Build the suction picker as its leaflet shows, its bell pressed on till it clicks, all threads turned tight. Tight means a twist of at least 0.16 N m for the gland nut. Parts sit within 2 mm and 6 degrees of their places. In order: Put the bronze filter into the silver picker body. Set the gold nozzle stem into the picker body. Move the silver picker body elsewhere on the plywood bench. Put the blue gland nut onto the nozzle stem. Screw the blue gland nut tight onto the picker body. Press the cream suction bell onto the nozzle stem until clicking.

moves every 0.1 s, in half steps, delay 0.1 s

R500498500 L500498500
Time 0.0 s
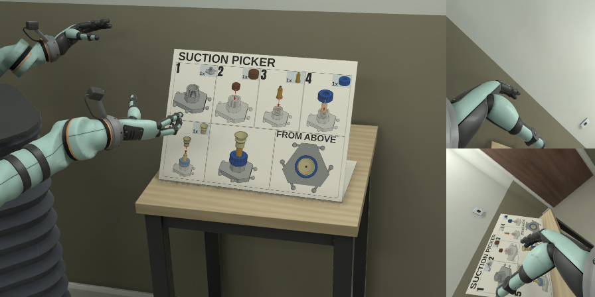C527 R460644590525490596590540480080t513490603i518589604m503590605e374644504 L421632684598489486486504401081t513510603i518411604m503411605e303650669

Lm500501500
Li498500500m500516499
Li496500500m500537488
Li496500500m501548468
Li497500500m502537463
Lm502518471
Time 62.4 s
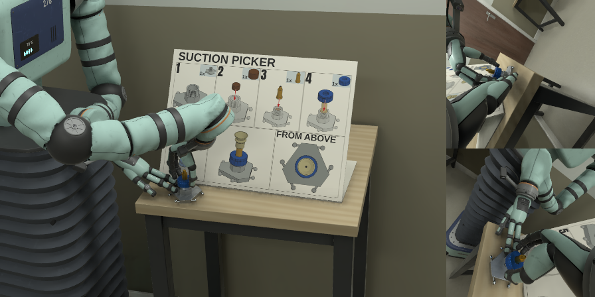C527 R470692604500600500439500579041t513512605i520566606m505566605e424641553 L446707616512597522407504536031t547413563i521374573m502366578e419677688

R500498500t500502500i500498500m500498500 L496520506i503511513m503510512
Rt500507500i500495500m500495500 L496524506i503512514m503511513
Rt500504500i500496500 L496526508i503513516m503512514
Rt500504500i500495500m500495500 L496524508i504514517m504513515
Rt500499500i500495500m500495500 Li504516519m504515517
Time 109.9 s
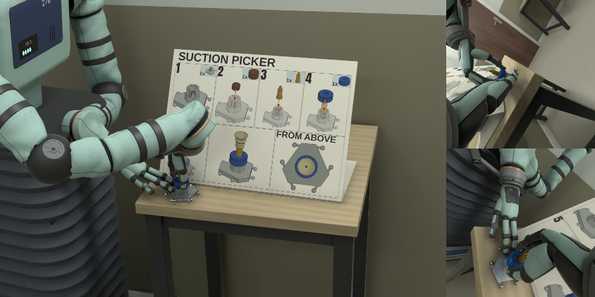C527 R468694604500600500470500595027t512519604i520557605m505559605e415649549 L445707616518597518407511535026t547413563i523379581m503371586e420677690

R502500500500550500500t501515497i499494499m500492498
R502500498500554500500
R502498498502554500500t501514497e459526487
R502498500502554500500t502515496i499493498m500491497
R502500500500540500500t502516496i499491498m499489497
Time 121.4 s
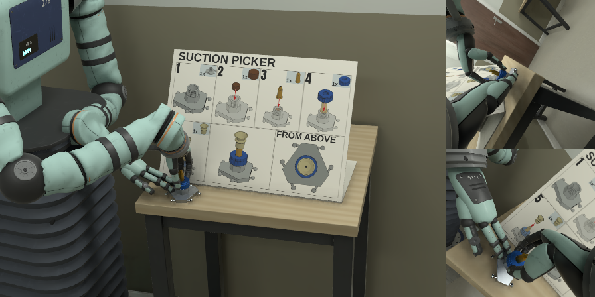C527 R468694604500600501530499595026t512520604i520558605m505560605e403654542 L445707616518597518407511535026t547413563i523379581m504371585e420677690

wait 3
Rt502517496i499490498m500491497 Lm502515514
Rt501506499i500496499m500497499
Rt500499500i500501500m500501500
Rt500499500m500501500
Rt500498500i499502500m500502500
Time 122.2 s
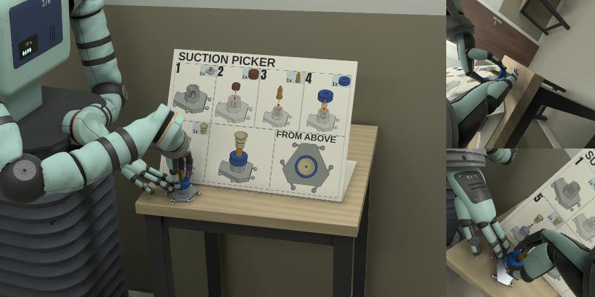C527 R468694604500600501531499595028t513519604i521559606m506560605e403654542 L445707616518597518407511535026t547413563i523379581m504371585e420677690

Rt500498500i499502500m500502500
Rt500495500i500505500m500505500
Ri500505500m500504500
Ri500503500m500502500
hold
hold
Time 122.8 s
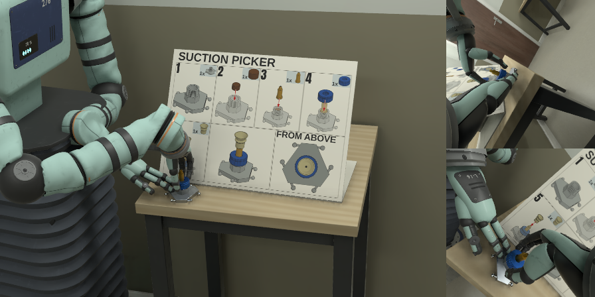C527 R468694604500600500530499595039t513513604i520565606m506566605e403654542 L445707616518597518407511535026t547413563i523379581m504371585e420677690

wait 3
Lm502516513
hold
hold
Rt500502500i500499500m500499500
Rt500507499i500496499m500497499
Rt500504500i500495500m500496500
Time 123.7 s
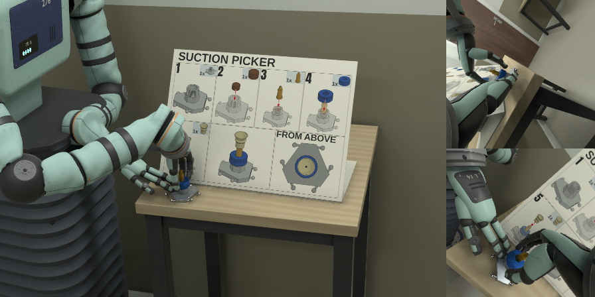C527 R468694604500600500530499595038t513514604i520565606m506565605e403654542 L445707616518597518407511535025t547413563i523379581m504372585e420677690

Rt500504500i500495500m500491500 Lm502515514
Rt500503500i500496500m500496500
Ri500499500m500501500
Rt500501500i500498499m500498499 Lm502516514
Rt500509498i499494499m500493498
Rt501514497i499491498m499490497
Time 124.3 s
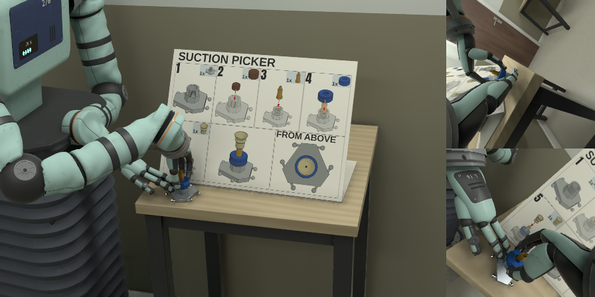C527 R468694604500600500530499595030t513519604i520561605m506561605e403654542 L445707616518597518407511535026t547413563i523379581m504371586e420677690

Rt501515496m499490497
R502498500500508500500t501516496i499491498m499490497
R502498500500530500500t501513497i499493499m500492498
R502500500500548500500
R502498498500554500500t501513497
R502498498500554500500t501514496i499493498e469526512
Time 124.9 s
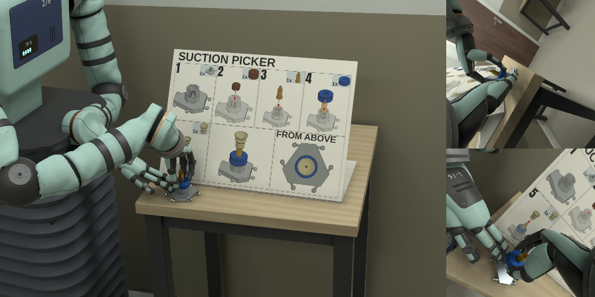C527 R468694604501600500550500587027t513520604i520559605m505560605e399656542 L445707616518597518407511535026t547413563i523379581m504371586e420677690

R502500500500554500500m500491497
R502500500500544500500t501513497m500492497
R502498498500524500500
hold
Rt501515496i499492498m499491497
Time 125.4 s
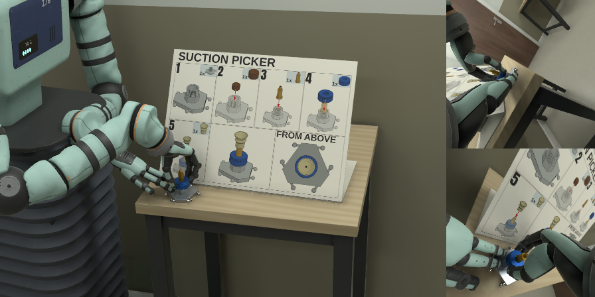C527 R468694604501600500581499559027t513520604i520559605m506560605e393662546 L445707616518597518407511536026t547413563i523379581m504371586e420677690

Rt501517495i499491498m499490497
Rt501520494i499490497m499489496
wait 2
R502498500i498490498
Rt500512497i499494499m500494498
Rt500502500i500499500m500499500
Rt500499500i500501500m500501500
Rt500499500i500502500m500501500
Rt500498500i500502500m500502500
Rt500498500i500502500m500502500
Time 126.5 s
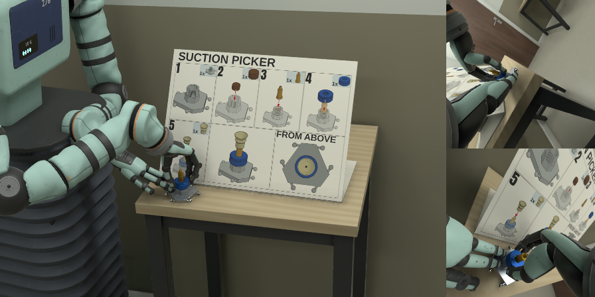C527 R468693604501600500581499559031t513518604i520561605m505562606e393662546 L445707616518597518407511536026t547413563i523379581m504371586e420677690

Rt500496500i500503500m500504500
Rt500497500
Ri500502500
Lm502515514
Rt500499500i500501500
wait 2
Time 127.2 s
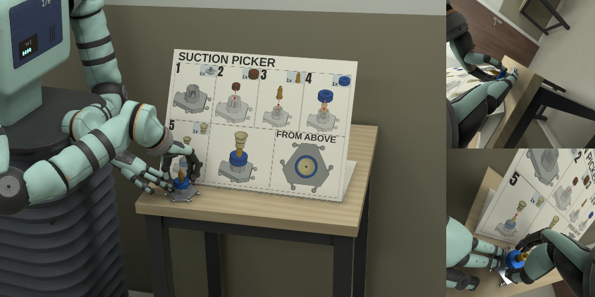C527 R468693604501600500581499559038t513514604i520565605m505565606e393662546 L445707616518597518407511535026t547413563i523379581m504371586e420677690

Li504529520
Lm502515513
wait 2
Lm502515514
R502500500500486500500
R502500500500454502500
R504502498500430502500e540462474 Lm502515513
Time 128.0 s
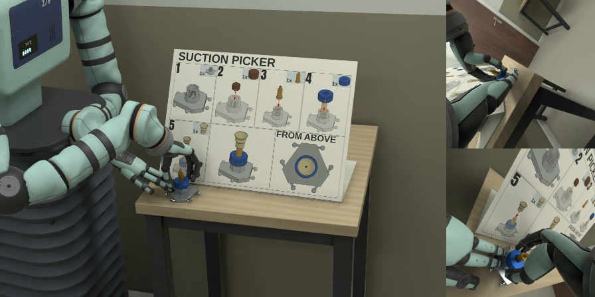C527 R468693604501600500578499563038t513514604i520565605m505565606e393662545 L445707616518597518407511535026t547413563i522379581m504371586e420677690

R504500498500420500500 Lm502514513
R504498500500418500500e550464497 Li505529520
R504498500502418502500 Lm502515513
R502498500502418502500
R502498500500418502500
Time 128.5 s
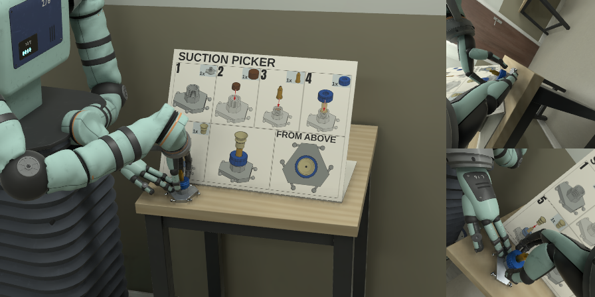C527 R468694604501600500515500599038t513514604i520565605m505566606e406652542 L445707616518597518407511535026t547413563i522379581m503371586e420677690

R502498500500432502500
R504498500500464500500
hold
hold
hold
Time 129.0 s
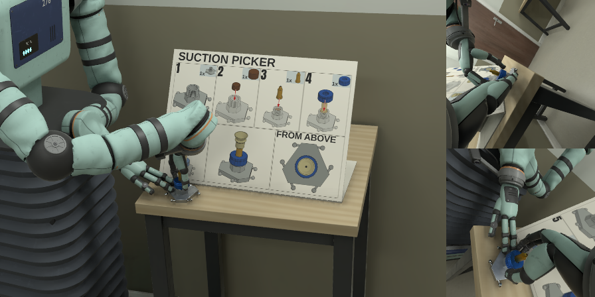C527 R468693604501600501468500595039t513514604i520565605m505566606e416646547 L445707616519597518407511536026t547413563i522379581m504371586e420677690

Rm500499500
Rt500502500i500499500m500498499
Rt500508499i500496500m500495499
Rt500505500i500494500m500494500
Rt500504500i500489500
Rt500497500i500495500m500501500
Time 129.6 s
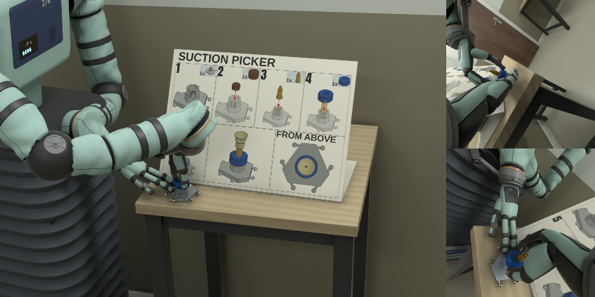C527 R468693604501600500468500595031t513518604i520562605m505562605e416646547 L445707616519597518407511536025t547413563i522379581m503371586e420677690

Rt500503500i500499500m500498500
Rt501512498i499496499m500494498
Rt501519495i499492497m500491497
R502500498500514502500t501514497i499493498m500493498
R502500500500536502500t501514497i499491498m500491498 Lm503514513
R502498500500550500500t502514497e461524482
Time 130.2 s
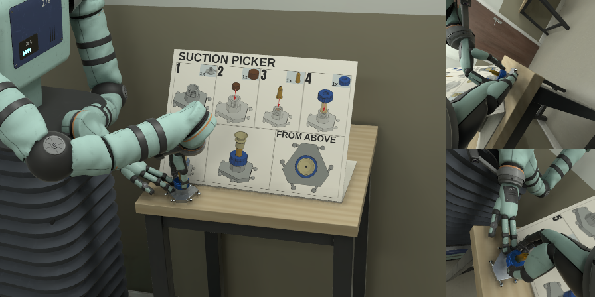C527 R468694604500600500473500596027t512520604i520560605m505560605e415647546 L445707616518597518407511536025t547413563i522379581m503371586e420677690

R502498500500554500500t502515496i499491498m500491497
R502500500500554500500t502517496i499490498
R502500498500552500500t503519495i499489497m499490496
R502498500502538498500t503520494m499489496
R502498500502518498500t503521494
